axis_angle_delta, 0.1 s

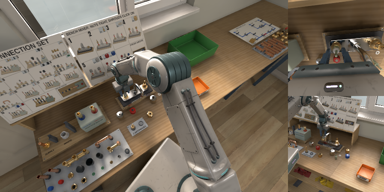R 242 591 98, -1 1 -100, 96 -27 -1, 38. Base. Head 41 58. Camera -25 196 797, 40 35 -85, 66 -75 0

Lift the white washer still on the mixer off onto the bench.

position: 0.0 0.0 0.0; rotation: 0.17 -0.93 -0.33 0.3
base: 0.0 0.0 0.0
head: -0.1 0.0
